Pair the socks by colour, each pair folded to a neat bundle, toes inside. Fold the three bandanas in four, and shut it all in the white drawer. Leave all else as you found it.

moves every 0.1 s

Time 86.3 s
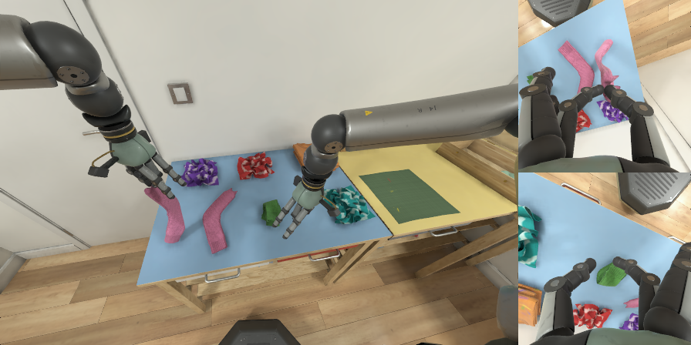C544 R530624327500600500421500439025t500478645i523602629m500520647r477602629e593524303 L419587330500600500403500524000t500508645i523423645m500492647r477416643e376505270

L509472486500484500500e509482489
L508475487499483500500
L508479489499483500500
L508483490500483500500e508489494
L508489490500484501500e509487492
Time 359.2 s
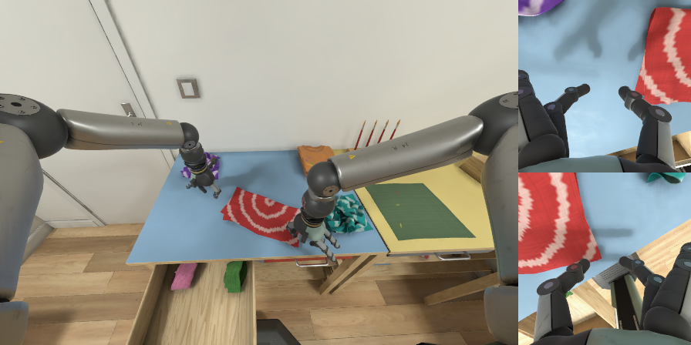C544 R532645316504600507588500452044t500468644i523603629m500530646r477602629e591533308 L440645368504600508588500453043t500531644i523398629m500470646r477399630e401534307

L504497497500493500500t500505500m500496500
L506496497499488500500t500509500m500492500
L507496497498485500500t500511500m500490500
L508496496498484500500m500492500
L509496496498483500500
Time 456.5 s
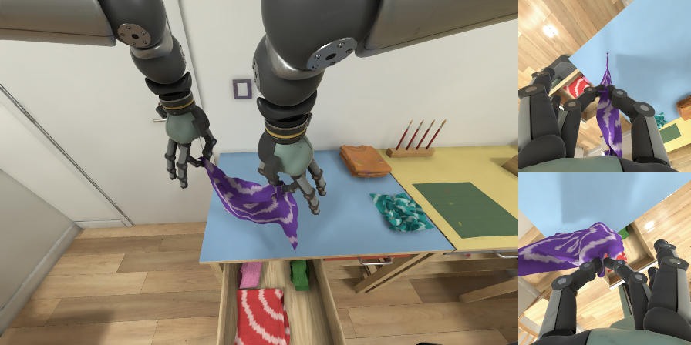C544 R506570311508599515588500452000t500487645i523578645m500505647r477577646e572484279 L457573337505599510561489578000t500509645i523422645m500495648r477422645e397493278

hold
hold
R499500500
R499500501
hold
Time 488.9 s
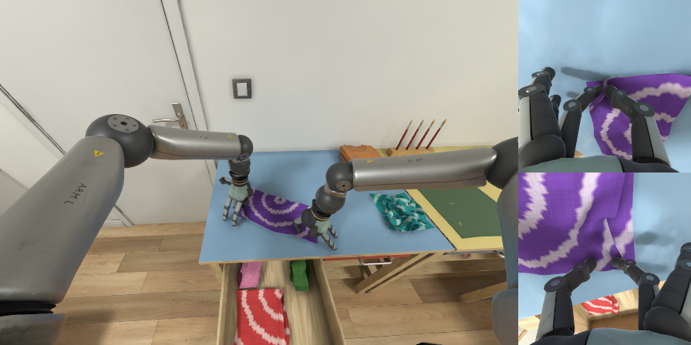C544 R538654327492599509593511464022t500478645i523603629m500518646r477602630e606548301 L474654356497600492553508585000t500509645i523422645m500495648r477422645e429546316

R505500497
R505500497m500506502
R504501497
R503501497m500506502
R503501497500501499500m500507502
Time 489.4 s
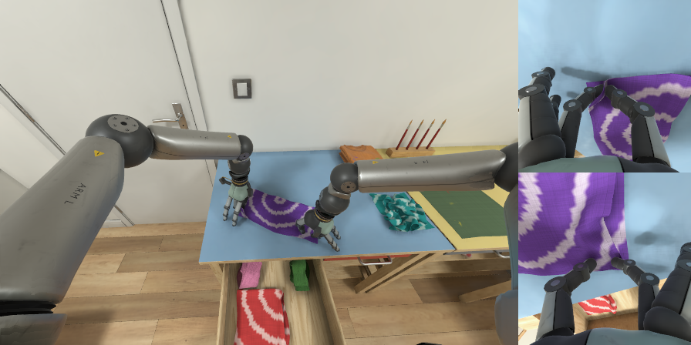C544 R541654326492599509593510464021t500478645i523603629m500517646r477602630e608548299 L474654356497600492553508585000t500509645i523422645m500495648r477422645e429546316

Rm500508503
R500500499500500500500
Rm500509503
R500501499
R500500499m500509502
R500497499 L499500499
R500494499m500509502 L499498499
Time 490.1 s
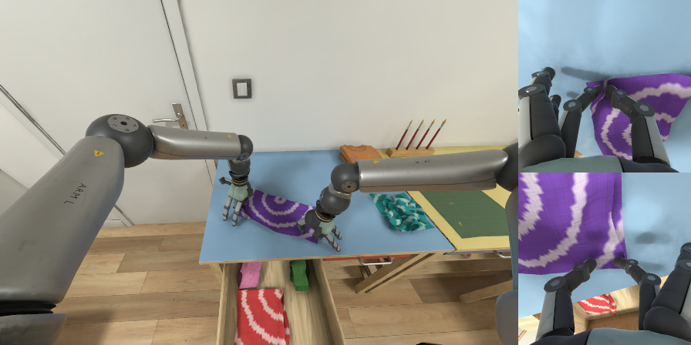C544 R541653326493599509593510463027t500478645i523603629m500523647r477602630e608548299 L474654356497600492553508585000t500509645i523422645m500495648r477422645e429546316

R500492499m500506502 L499497499
R499493499m500499500 L499496499
R499496499m500494498
R499498499
Rm500496499
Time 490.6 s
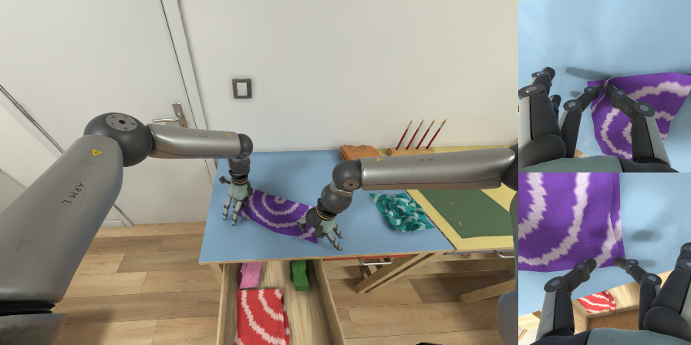C544 R541651326493599509592510463025t500478645i523603629m500521647r477602630e609547298 L474653356497600492553509585000t500509645i523422645m500495648r477422645e429546316

hold
hold
R499498499500500499500t500496500m500503500 L499499498t500472482i500499500m500544464r500499500
R499496499t500493500m500507500 L498499497t500487492i500490495m500525482r500490495
R498495500499500499500t500491500m500509500 L498499497t500511499i500483491m500492496r500486492
R499496500499501498500 L498499498t500522501i500486492m500475499r500481488
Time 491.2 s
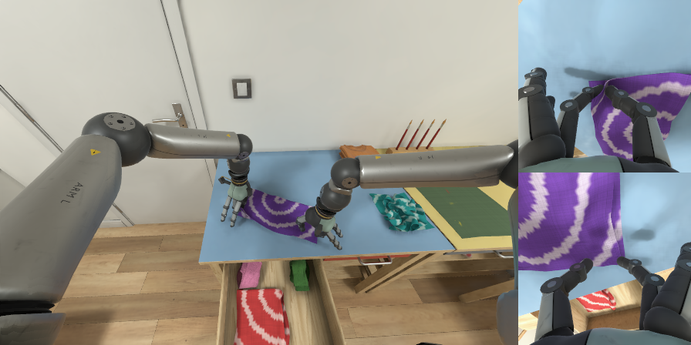C544 R541650326494600508593509463038t500472645i523603629m500528647r477602630e608546299 L474653355496600492553509585002t500512643i523410639m500493645r477412639e428545316

R499496499499501498500 L499499497t500525501i500487491m500473499
R499496499499500498500 Lt500518501m500479501r500490492
R499496500 L499498497t500508500i500493494m500492500r500494495
R499495500499500499500 L498498497t500502500i500495496m500499500
R499495499499500498500 L498499497
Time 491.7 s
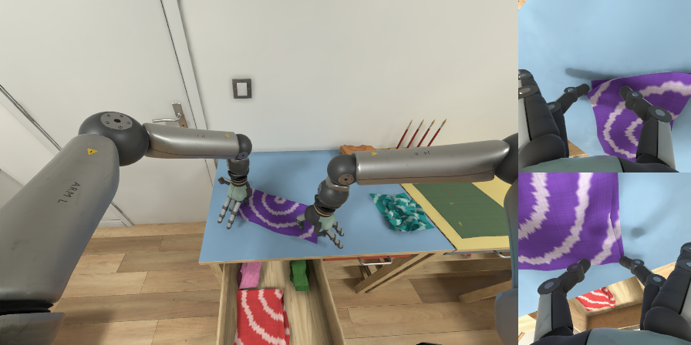C544 R541648326497600506593505463044t500469645i523603629m500530647r477602630e606544300 L473653354496600492553509585045t500532645i523399631m500469646r477397629e427545316

R499496499499500498500
R499496499 L499499498
R499496499499500499500 L499499497
R499496499499501498500 L499498497
R499496499499501498500 L498498497
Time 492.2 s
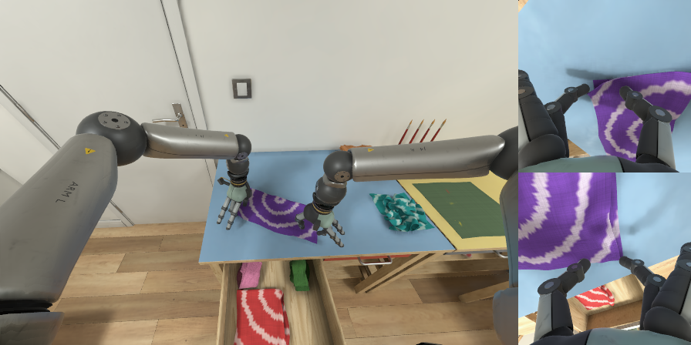C544 R541646326500600504592502462044t500469645i523603629m500530647r477602630e603543302 L473653354496600492553509585045t500532645i523397629m500469646r477397629e426545316

R499496499499500498500
R499496499 L499499498
hold
L499499498
R499499499
hold
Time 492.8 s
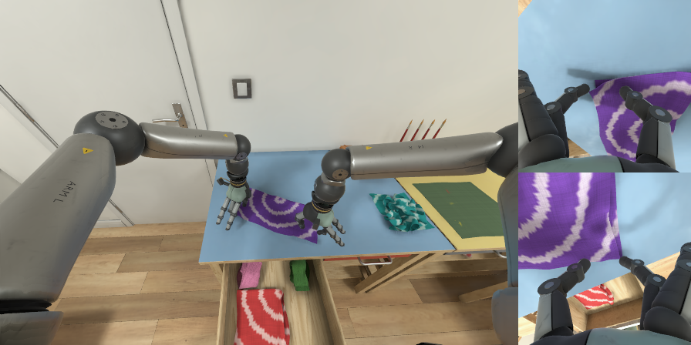C544 R541645326501600503593500462044t500469645i523603629m500530647r477602630e602542302 L473653353496600492553509585045t500532645i523397629m500469646r477397629e426544315

R500499501 L500498499500499499500
R502498507 L499491498502496499500
R503496515499500500500 L498484497504493499500
R503496523 L498481496505489498500
R503496526499500500500 L499482496505486497500
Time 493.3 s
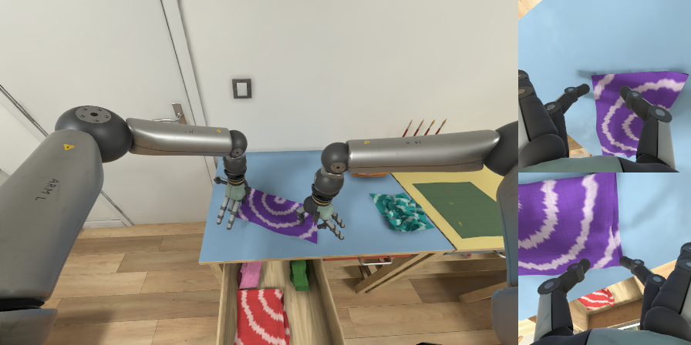C544 R542644333501600502593500462044t500469645i523603629m500530647r477602630e601541303 L473647352499600497543503590045t500532645i523397629m500469646r477397629e420541314

R500498523 L500489495503484497500
R497499520e487498508 L502494494501483497500
R494499518500500500500 L505497493500483497500
R493498516 L507498492500483497500
R492499514 L509498491500482497500
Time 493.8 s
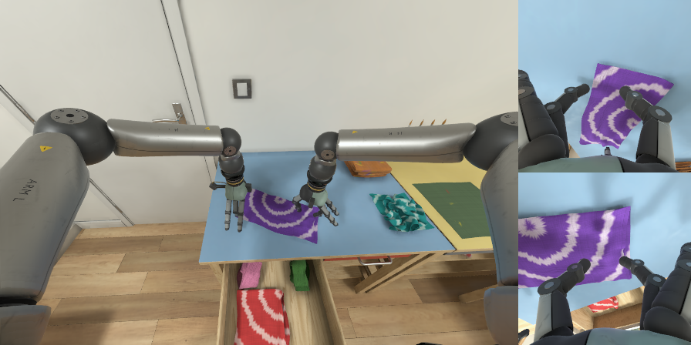C544 R541644344501600501593499462044t500469645i523603629m500530647r477602630e595541307 L475644349505600501512499599045t500532645i523397629m500469646r477397629e413543313

R492499513500500500500 L509498491500482497500
R491499512 L511498490500483497500
R490500511500500501500 L512498491500483498500
R489500510 L512499491500483498500
R489499509500500500500 L513499492500483497500
